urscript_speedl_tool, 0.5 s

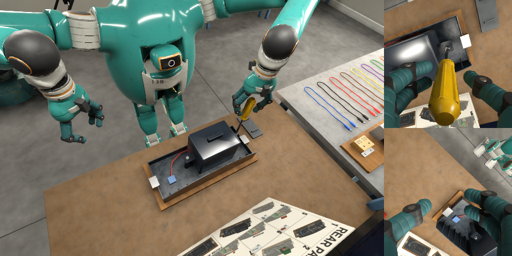R -252 447 281, 0 100 0, 30 0 95, 40, tips 0 -29 145, 12 28 147, -12 28 146. L 211 473 396, 0 100 -1, 100 0 10, 39, tips 0 28 145, 12 -27 147, -12 -28 147. Base. Camera 742, 5 83 55, 100 -6 0

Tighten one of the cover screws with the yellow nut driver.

speedl(in_tool([0.000, 0.000, 0.000, 0.00, 0.00, 0.00]), a=5) # right
rq_move(174) # right
set_thumb([0.000, 0.000, 0.000]) # right
set_index([0.000, 0.000, 0.000]) # right
set_middle([0.000, 0.000, 0.000]) # right
speedl(in_tool([0.001, 0.000, -0.001, 0.00, 0.00, 0.00]), a=5) # left
rq_move(217) # left
set_thumb([0.000, -0.019, -0.002]) # left
set_index([0.000, 0.014, 0.000]) # left
set_middle([0.000, 0.016, -0.002]) # left
set_base([0.000, 0.000, 0.000])
